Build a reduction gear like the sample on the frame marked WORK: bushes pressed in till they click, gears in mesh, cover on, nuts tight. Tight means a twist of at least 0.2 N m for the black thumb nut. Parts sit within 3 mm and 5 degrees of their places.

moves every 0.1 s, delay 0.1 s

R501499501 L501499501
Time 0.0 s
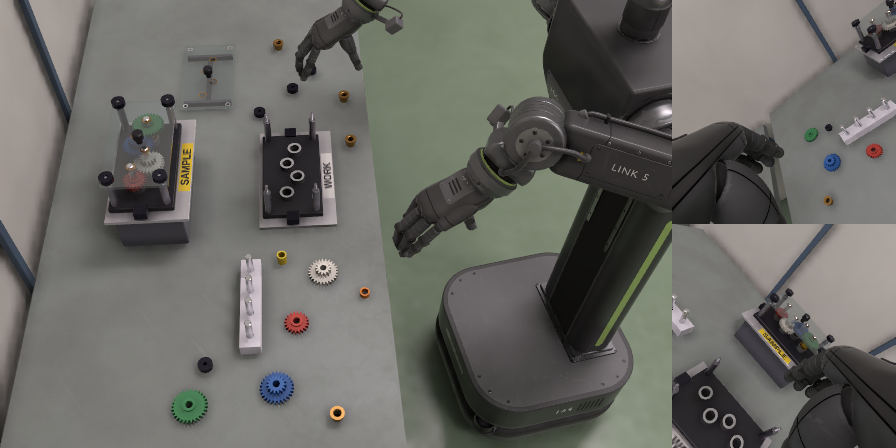C554 R496727496500600500403500476081t513490603i518589604m503590605r489590602l476588586e545679574 L533704392500600500597500524080t513510603i518411604m503410605r489410602l476412586e628670376

B504498497
B513494490
B526488480
B537483471
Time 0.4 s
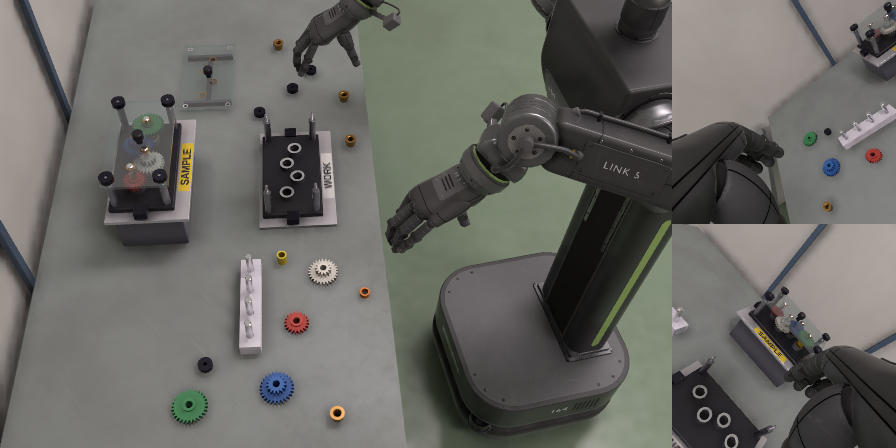C554 R494726499499600500403500478081t513490603i518589604m503590605r489590602l476588586e544679575 L529703394499600501597501523080t513510603i518411604m503410605r489410602l476412586e624670377

B544479466
B547478464
B545478465
B538481470
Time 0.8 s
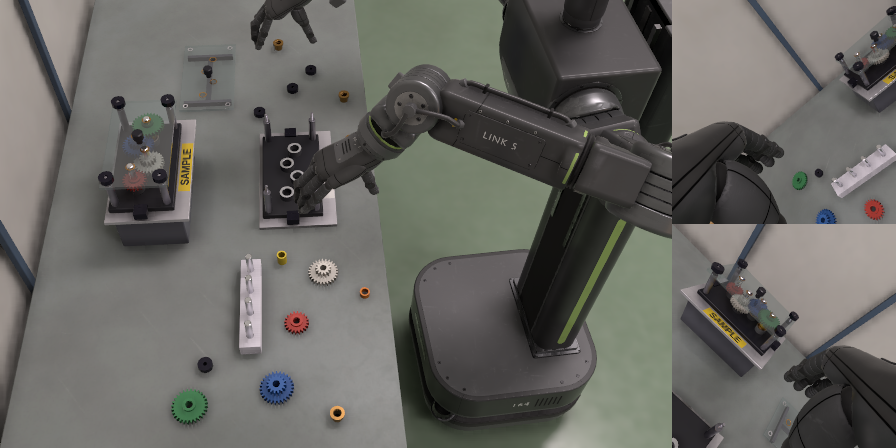C554 R470728521501600500401501489081t513490603i518589604m503590605r489590602l476588586e530679591 L493704412501600500599499511080t513510603i518411604m503410605r489410602l476412586e586670385

B528487478
B516493487
R505498497
hold
